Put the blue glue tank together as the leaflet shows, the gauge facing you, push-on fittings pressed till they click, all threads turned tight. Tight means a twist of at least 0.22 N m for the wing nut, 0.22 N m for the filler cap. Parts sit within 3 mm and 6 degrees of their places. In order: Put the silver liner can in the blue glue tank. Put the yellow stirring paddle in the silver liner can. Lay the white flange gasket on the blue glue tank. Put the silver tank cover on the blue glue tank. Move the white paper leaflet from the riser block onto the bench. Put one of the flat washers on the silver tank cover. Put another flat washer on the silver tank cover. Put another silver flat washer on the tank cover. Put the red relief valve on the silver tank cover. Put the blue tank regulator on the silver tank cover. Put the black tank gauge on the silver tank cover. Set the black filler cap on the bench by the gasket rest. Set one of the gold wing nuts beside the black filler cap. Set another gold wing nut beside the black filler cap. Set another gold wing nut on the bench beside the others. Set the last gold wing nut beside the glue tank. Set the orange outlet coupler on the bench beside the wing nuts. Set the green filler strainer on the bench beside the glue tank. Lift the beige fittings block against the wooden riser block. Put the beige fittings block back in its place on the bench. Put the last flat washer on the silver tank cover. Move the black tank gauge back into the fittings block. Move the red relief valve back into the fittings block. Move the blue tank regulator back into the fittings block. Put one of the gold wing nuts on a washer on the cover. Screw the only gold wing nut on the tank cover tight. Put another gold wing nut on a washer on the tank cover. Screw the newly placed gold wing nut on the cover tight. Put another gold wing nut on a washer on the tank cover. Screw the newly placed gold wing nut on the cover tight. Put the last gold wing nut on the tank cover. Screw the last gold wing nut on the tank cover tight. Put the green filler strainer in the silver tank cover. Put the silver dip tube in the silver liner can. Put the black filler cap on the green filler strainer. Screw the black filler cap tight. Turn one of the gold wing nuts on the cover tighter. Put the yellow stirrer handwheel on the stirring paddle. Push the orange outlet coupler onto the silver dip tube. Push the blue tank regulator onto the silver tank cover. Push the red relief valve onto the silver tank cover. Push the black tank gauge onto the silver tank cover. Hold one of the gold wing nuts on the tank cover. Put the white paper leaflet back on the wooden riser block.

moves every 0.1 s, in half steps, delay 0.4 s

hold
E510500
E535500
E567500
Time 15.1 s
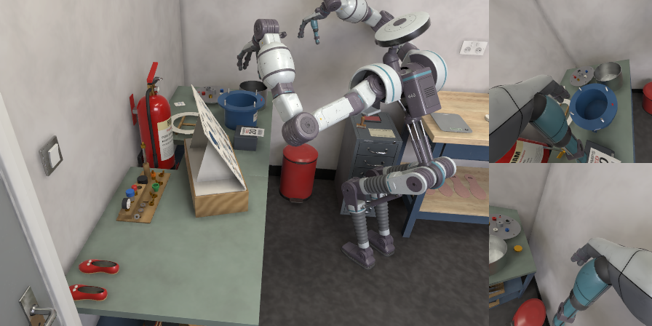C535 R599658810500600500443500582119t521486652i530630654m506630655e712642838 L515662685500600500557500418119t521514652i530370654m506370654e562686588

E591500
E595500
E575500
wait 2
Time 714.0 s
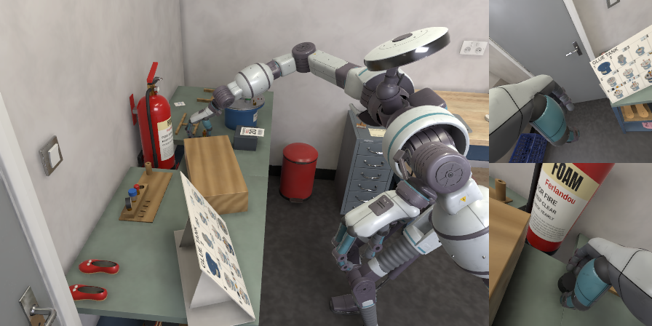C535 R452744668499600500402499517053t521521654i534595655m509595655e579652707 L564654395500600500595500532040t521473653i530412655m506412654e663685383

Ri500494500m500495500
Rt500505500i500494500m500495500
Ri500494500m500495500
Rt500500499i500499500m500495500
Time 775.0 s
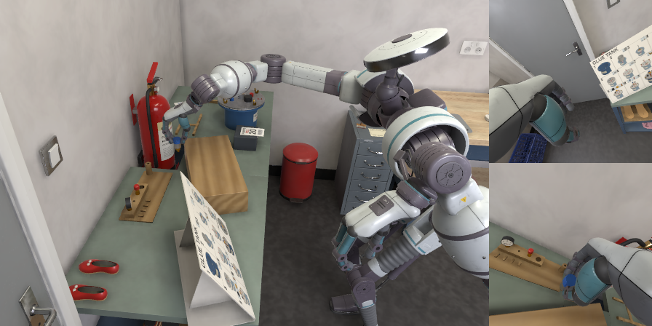C535 R439697585499600500403499524023t521535653i533578655m509578654e539652672 L564654395500600500595500532040t521473653i530412655m506412654e662685383

R556478602501514497500
R555480604501514497500
R553480605499512498500
R550480607499512498500
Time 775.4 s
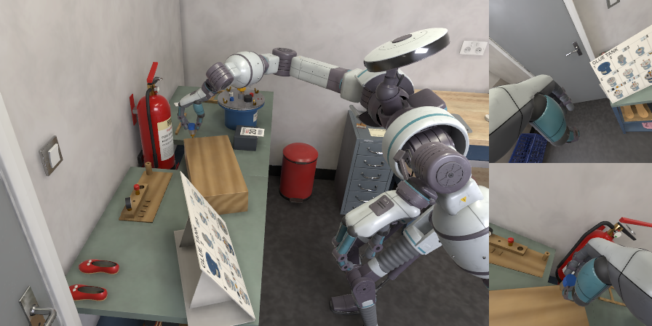C535 R453691607499600500406499533023t521535653i533578655m509578654e552650688 L564654395500600500595500532040t521473653i530412655m506412654e662685383

R550480607501512497500e582490551
R547482606502512499500
R545482607502512499500
R542484609500510500500
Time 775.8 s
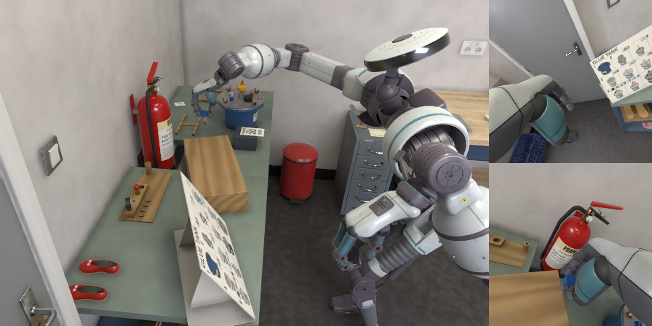C535 R464687628499600500409499542023t521535653i533578655m509578654e568649701 L564654395500600500595500532040t521473653i530412655m506412654e663685383

R540486610500510500500
R538488611501510497500
R538490611501508497500
R537492612502508499500
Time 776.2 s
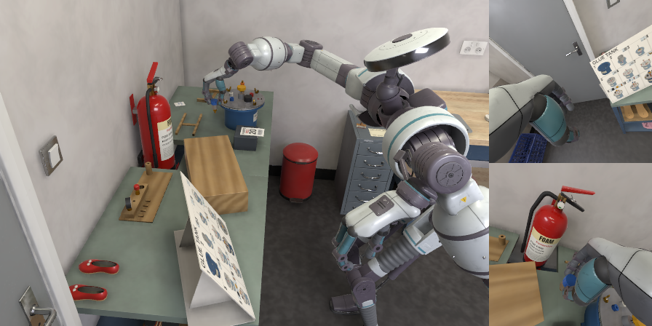C535 R474683650500600500413500550023t521535653i533578655m509578654e586648710 L564654395500600500595500532040t521473653i530412655m506412654e663685383

R535498613500508500500
R530502613500506500500i499491497m500496498
R529508614500506500500
R524520610
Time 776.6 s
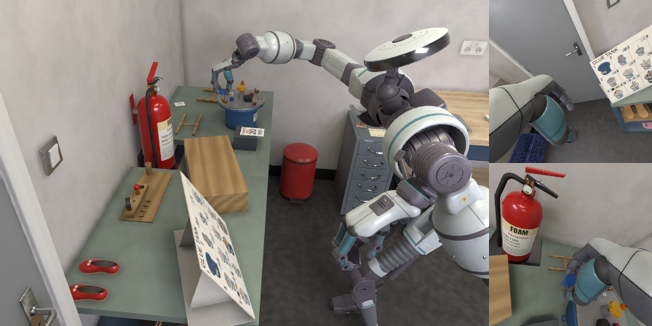C535 R481681670500600500416500555023t521535653i533578655m509578654e602649717 L564654395500600500595500532040t521473653i530412655m506412654e663685383

R520532599503504501500
R512544568503504501500
R506548536
R501534511
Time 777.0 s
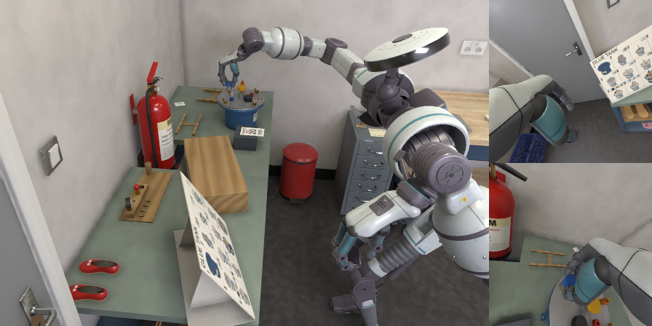C535 R489681696501600500419501559023t521535653i534577655m509578654e617648720 L564654395500600500595500532040t521473653i530412655m506412654e663685383

hold
hold
R502498499
hold
